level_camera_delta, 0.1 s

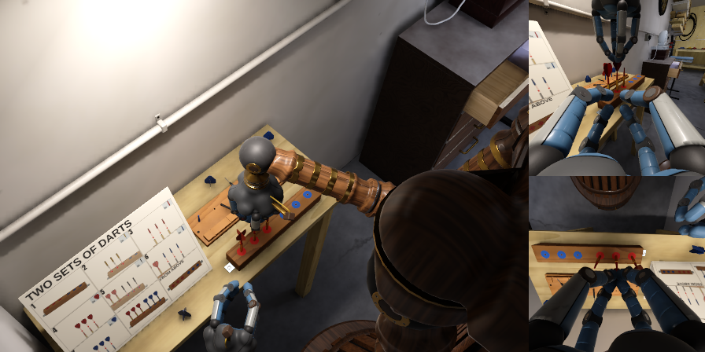R 16 1259 681, 0 100 -2, -100 0 -2, 4, tips 0 -12 178, 11 0 179, 0 12 178, -12 -1 179. L -16 1321 504, 18 2 98, 70 -71 -11, 23, tips 0 21 179, 22 0 179, 0 -22 179, -21 0 179. Base. Camera 1431, 3 84 54, 100 -3 0

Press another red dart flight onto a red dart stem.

R501504500500500500496t500510494i485498491m500487492r515498492 L500500500500500500501t500500500i500500500m500500500r500500500 B500500500
